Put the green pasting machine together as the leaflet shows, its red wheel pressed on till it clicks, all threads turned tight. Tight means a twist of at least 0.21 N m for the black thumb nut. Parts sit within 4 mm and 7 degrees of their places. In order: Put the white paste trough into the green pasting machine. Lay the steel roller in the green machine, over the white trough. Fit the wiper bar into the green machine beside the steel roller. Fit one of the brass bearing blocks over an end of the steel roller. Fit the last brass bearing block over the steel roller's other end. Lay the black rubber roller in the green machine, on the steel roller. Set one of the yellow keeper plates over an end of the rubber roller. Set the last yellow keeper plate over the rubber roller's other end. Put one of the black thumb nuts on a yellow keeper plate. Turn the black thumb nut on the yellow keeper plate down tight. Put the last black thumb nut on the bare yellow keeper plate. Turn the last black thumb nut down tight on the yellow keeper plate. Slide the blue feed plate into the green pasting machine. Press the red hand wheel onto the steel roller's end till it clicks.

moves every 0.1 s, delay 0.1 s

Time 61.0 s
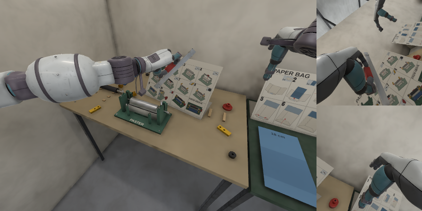C541 R608547373523587544540450577119t521486652i530630654m506630655e666539246 L514566397538560570427566483025t526472634i524408639m509445579e371550310 E508541

B501530500
B501528499
B501526500
B501524500
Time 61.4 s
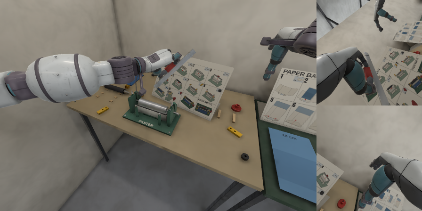C541 R608547373524587544540450577119t521486652i530630654m506630655e665539246 L514567397538560570427566483025t525472634i524407640m509445579e371550310 E508541

B501521500
B501518500
B500515500
B500512500
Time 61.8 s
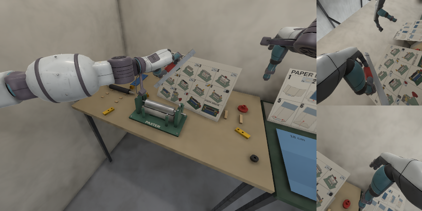C541 R608547373524587544540450577119t521486652i530630654m506630655e665539246 L514567397538560570427566483025t525472634i524407640m509445579e370550310 E508541

B500509500
B500506500
hold
hold
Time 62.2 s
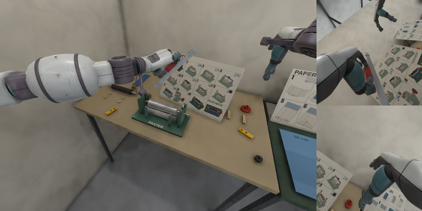C541 R608547373524587544540450577119t521486652i530630654m506630655e664539247 L514567397538560570427566483025t525472634i524407640m509445579e369550310 E508541

hold
hold
Le501511499
Le502522498
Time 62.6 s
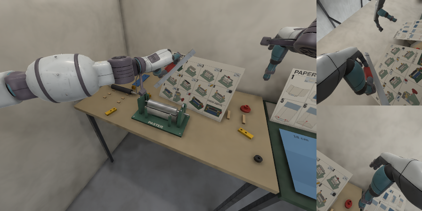C541 R608547373523587544540450577119t521486652i530630654m506630655e664539247 L514566397538560570427566483025t525472634i524407640m509445579e369550310 E508541

Le501524497
Le502523497
Le503524497
Le505526497
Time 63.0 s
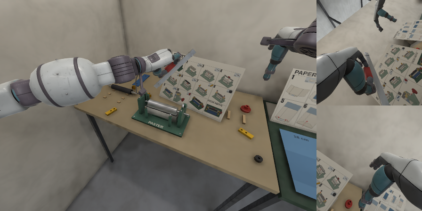C541 R608547373523587544540450577119t521486652i530630654m506630655e664539246 L514567397538560570427566483025t525472634i524407640m509445579e370559309 E508541

Le506526497
Le506527496
Le507528496
Le508528496
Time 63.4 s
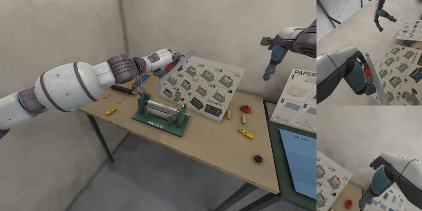C541 R608547373523587544540450577119t521486652i530630654m506630655e664539246 L514567397538560570427566483025t525472634i524407640m509445579e372569308 E508541

L500499500e510529496
Le511530495
Le509523496
L500500500
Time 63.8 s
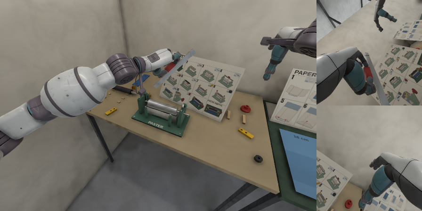C541 R608547373523587544540450577119t521486652i530630654m506630655e664539246 L514566397538560570427566483025t525472634i524407640m509445579e376581306 E508541

hold
hold
R498499500 L500501500
R491498501496498501500 L500506500501503504500
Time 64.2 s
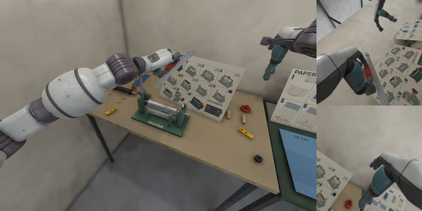C541 R608547373523587544540450577119t521486652i530630654m506630655e664539247 L514566397538560570427566483025t525472634i524407640m509445579e377584306 E508541

R481496503492495503500 L499513499501507510500
R469492506488491504500 L497520499502511516500e487457508
R459491507484488505500 L496526499502515520500e490451510
R452489509480487507500 L495529500502517522500e495450512
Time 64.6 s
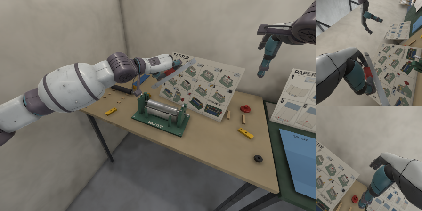C541 R598545375516593534534463586119t521486652i530630654m506630655e661537253 L513574397535565568415552494025t525472634i524407640m509445579e374574308 E508541

R449489509479486508500 L496529500502517523500e503459514
R452492509481487507500 L496530499501517524500
R459497507484489506500 L497530498501517524500
R474505504490493504500e485496521 L498530498502516523500
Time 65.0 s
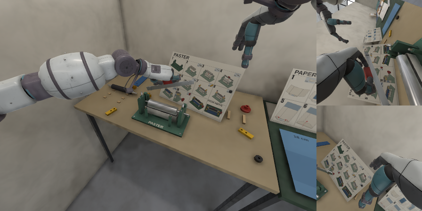C541 R577542377503600507519493598119t521486652i530630654m506630655e652531270 L511587396528573562404521518025t525472634i524407640m509445579e374558313 E508541

R489510502495497502500e495500507 L499530498501514520500t501486494
R499508500499499501500 L499526498501509514500
L500521499500505507500
L500513499
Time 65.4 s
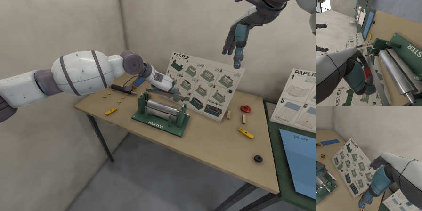C541 R572545377500600500514500599119t521486652i530630654m506630654e647531276 L510600396520578560407497535025t525471633i524407640m509445579e380555318 E508541

L500504500500500501500
R499500500
hold
hold
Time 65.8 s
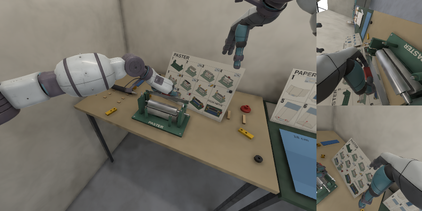C541 R572545377500600500514500599119t521486652i530630654m506630654e648531276 L510602396519578559407495536025t525471633i524407640m509445579e381557318 E508541

L500499500
hold
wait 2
L498500497499501499500
L496501494
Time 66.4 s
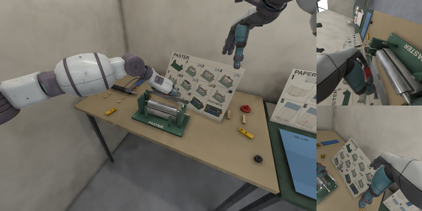C541 R572545377500600500514500599119t521486652i530630654m506630655e648531276 L510602396519578559407495536025t525471633i524407640m509445579e381557318 E508541

L495502495
L495501497
L496501498500501500500
L497502499500502500500
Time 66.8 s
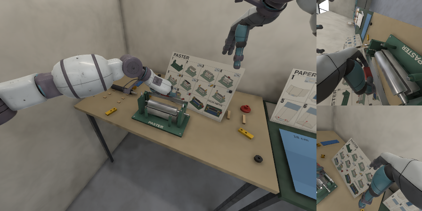C541 R572545377500600500514500599119t521486652i530630654m506630654e648531276 L508602394520578559407497537025t525471633i524407640m509445579e379557317 E508541

L498503499500502500500
L498504499500502500500
L499505499500502500500
L499507499
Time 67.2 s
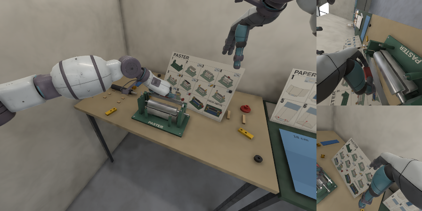C541 R572545377500600500514500599119t521486652i530630654m506630655e648531276 L508604393522578558408497540025t525471633i524407640m509445579e378558316 E508541

L500508500e500500500
L500508500
hold
hold
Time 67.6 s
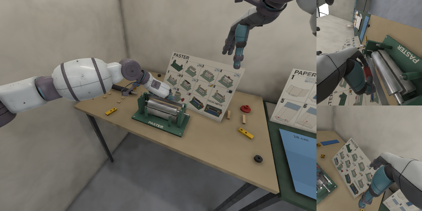C541 R572545377500600500514500599119t521486652i530630654m506630654e648531276 L508607393523578558409497541025t525471633i524406640m509445579e379559316 E508541

hold
L500496500
L500491500
L501489499
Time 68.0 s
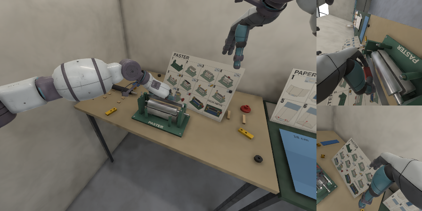C541 R572545377500600500514500599119t521486652i530630654m506630654e648531276 L508606393523578558409497541025t525471633i524406640m509445579e379559316 E508541

L501490499
hold
L500497500
hold
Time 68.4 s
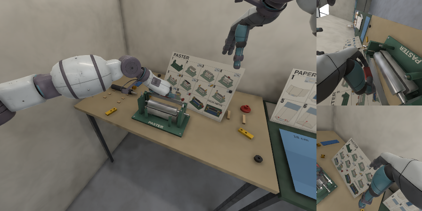C541 R572545377500600500514500599119t521486652i530630654m506630655e648531276 L508603393523578558409497541025t525471633i524406640m509445579e379558316 E508541

Li502514496
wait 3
L501499501499498499500
L502499502499497499500
hold
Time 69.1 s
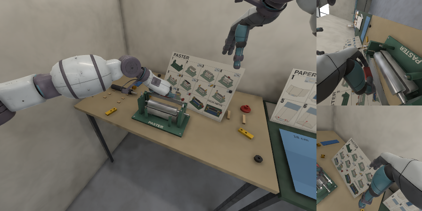C541 R572545377500600500514500599119t521486652i530630654m506630654e648531276 L508603393523578558408497540025t525471633i524406640m509445579e379558316 E508541

L499501501500499500500
L497501500500500500500
L497502499500501500500
L498503498500502500500
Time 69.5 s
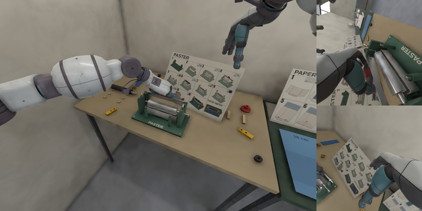C541 R572545377500600500514500599119t521486652i530630654m506630654e648531276 L508603394522579558408498538025t525471633i524407640m509445579e379558316 E508541

L499504499500502500500
L499505499
L500506500
L500507500
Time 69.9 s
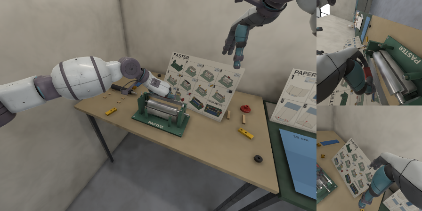C541 R572545377500600500514500599119t521486652i530630654m506630654e648531276 L508605393523579557409498540025t525471633i524406640m509445579e378559316 E508541

L500507500
L500504499
hold
hold
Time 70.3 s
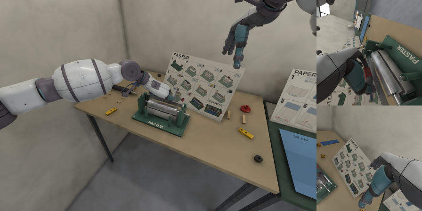C541 R572545377500600500514500599119t521486652i530630654m506630654e648531276 L508607393523579557409498540025t525471633i524406640m509445579e379560316 E508541

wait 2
L500505500
L500509500e500502500
L500511500e500502500
L500510500e500503499
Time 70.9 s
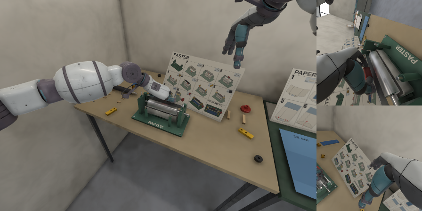C541 R572545377500600500514500599119t521486652i530630654m506630655e648531276 L508610393523579557409498540025t525471633i524406640m509445579e379561316 E508541

Le500503499
hold
L500500499
hold
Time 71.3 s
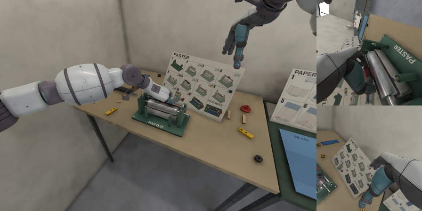C541 R572545377500600500514500599119t521486652i530630654m506630654e648531276 L508612393523579557409498540025t525471633i524406640m509445579e379562316 E508541

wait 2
Rm500499500
Ri497500500m500482500
Ri494500500m501443481
Ri493500499m502433457
Ri494500499m502446442
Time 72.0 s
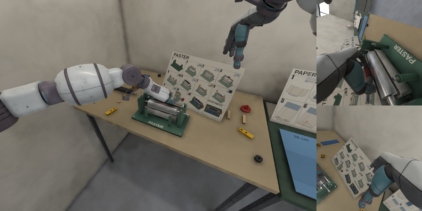C541 R572545377500600500514500599104t521486652i526629653m506592647e648531276 L508612393523579557409498540025t525471633i524406640m509445579e379562316 E508541

Rm502477456
Ri499500500
hold
hold
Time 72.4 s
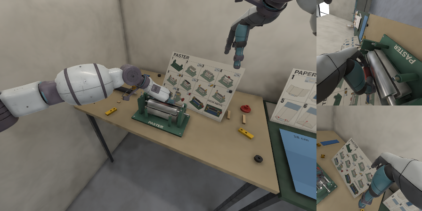C541 R572545377500600500514500599086t521486652i522630653m508555594e648531276 L508612393523579557409498540025t525471633i524406640m509445579e379562316 E508541

Rm500500499
Rt500503501i500490502 Lt500493498i501507498
Rt500506502i500487502 Lt500500499i500501500
Rt500510501i500485501 Lt500501500i500500501
Rt500511501i500488500 Lt500501500i499499502
Rt500511500i500489500 Lt500501500i499499503
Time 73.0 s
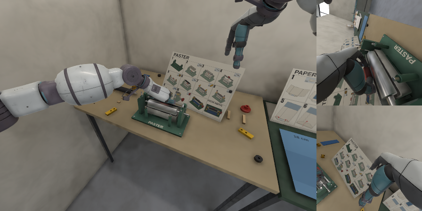C541 R572545377500600500514500599073t522492653i522616655m508555593e648531276 L508612393523579557409498540027t525472633i524406640m509445579e379562316 E508541

Rt500510499i500489500 Lt500501500i499499504
Rt500510500i500489500 Lt500503503i499497506
Rt500510500i500489500 Lt498504505m500501503
Rt500511500i500489500
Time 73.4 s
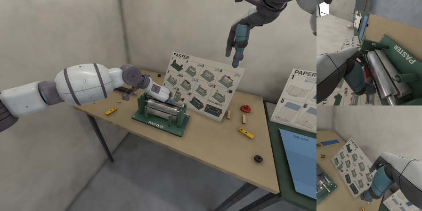C541 R572545377500600500514500599053t522506653i522602655m508555593e648531276 L508612393523579557409498540029t525473633i523404645m509445579e379562316 E508541

Rt499510500i500490500 Lt499503503i500498502
Rt500510500i500495500
Rt500510500i500497500 Lt501501501i500498501
Rt500499500
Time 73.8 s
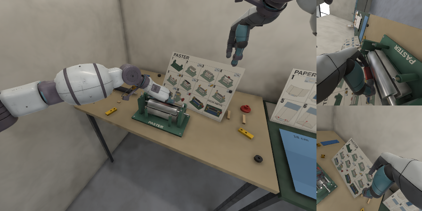C541 R572545377500600500514500599035t521517653i522591655m508554593e648531276 L508612393524579557409498540034t523478638i522401648m509446582e379562316 E508541

Rt500508499i501488498m500500498
Rt500500499i500499500m500500501
Rt500505500m500500501
Rt500507500i500497500m500500501
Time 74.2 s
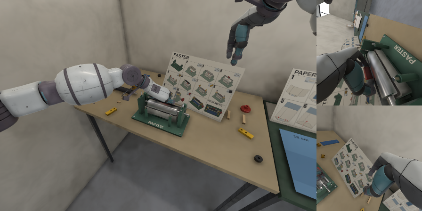C541 R572545377500600500514500599025t521524653i523584654m508554592e648531276 L508612393523579557408498540034t524478639i522401648m509446582e379562316 E508541

Rt501519497i502483496m500500496
R496503503500499500500t500501500i500502500m500500499 L499496497i500500499
R488509507500498499500m500500501 L496488491
R477517514499496498500 L491478490498498499500
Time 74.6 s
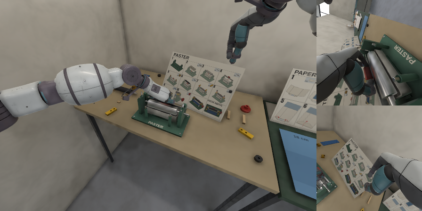C541 R571545378500600500513500599009t522536652i524577652m508554590e647531276 L508611392523579557408498540034t524478639i522401648m509446582e378562315 E508541

R467524520499494497500 L485471494496493497500t499502503i500500499m500500505e485485492
R460530525499492497500e476507528 L476467505492486495500t499503503i501501497m500500507e482482490
R456532527500491497500e472508530 L469464518487478492500i501501496m500500508e482482489
R455533528500491497500e469510531 L463460527484473490500m500500506e484483489
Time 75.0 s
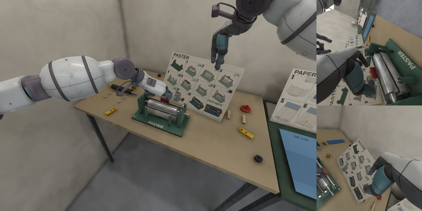C541 R559555386503600499505501600025t521527653i522589654m508554593e639534286 L501600390520581555405504530035t523479641i522402646m509446586e372556312 E508541

R455534528500491497500e466512531 L461459529484471489500m500500504e484480489
R455534528499491497500e464512530 L461460529484470490500m500500503
R455533527500492497500e462513529 L460459530485470491500
R455533527500492497500e461512527 L461459529486470492500
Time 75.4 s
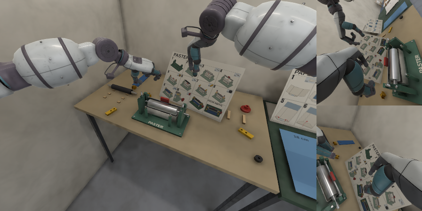C541 R540569397509600497492503600025t521527653i522589654m508554593e625538300 L485584401513590541403521485036t523480641i523402643m509446592e366547307 E508541

R455534528500491497500e460512525 L460460529486468494500
R455533528500491497500e457512524 L461459529487467495500t500501500
R455534528500491497500e454513523 L461459529488467497500
R455535528500491497500e452514521 L461459529488467499500
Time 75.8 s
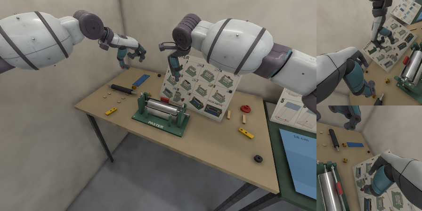C541 R521583409514599497480506598025t521527653i522589654m508554593e607543311 L467566413508596525424522439036t523481642i523402643m509446593e364538306 E508541

R455534528500491497500e450513519 L462460530488467500500
R455534528500491497500e448513516 L463462529489467500500
R455534528501491497500e446513514 L464466527489469501500
R457533526501492498500e446512511 L471478521491476501500
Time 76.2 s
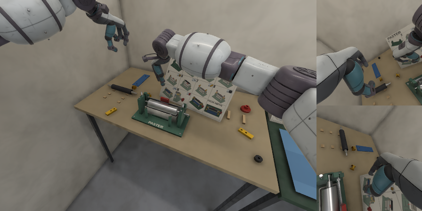C541 R502598421519598497467509594025t521527653i522589654m508554593e584548320 L450549425502600509462509408037t523481642i523402643m509446593e369527311 E508541

R462532523501492498500 L484496512495486502500
R472529517501494498500 L493506506499493502500
R484525510501497499500 L498506502
R495515504 L501502500500500501500
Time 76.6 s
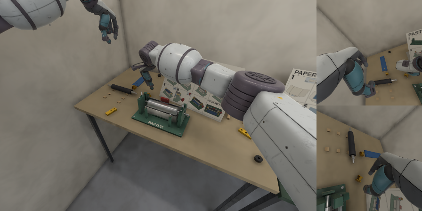C541 R486612431523597499458511590025t521527653i522589654m508554593e562554323 L441545430501600500486500401037t523481642i523402643m509446593e375522314 E508541

R500507501
hold
hold
hold
